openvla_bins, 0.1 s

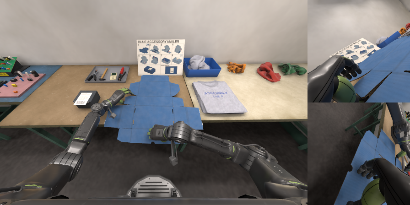R 34 198 596, 19 39 90, -97 -6 23, 70, tips 15 4 124, 21 89 125, 4 89 125, -12 90 122, -27 91 108. L -180 -36 766, 47 2 88, -42 88 20, 50, tips 15 -14 124, 21 -79 125, 4 -80 125, -13 -80 122, -27 -82 109. Base. Head 0 48. Camera 582, 0 -67 -74

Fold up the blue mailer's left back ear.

127 116 125 127 125 128 186 128 128 128 128 128 128 128 128 128 128 128 128 128 128 128 128 128 128 128 128 128 133 128 128 128 128 128 128 128 128 128 128 128 128 128 128 128 128 128 128 128 128
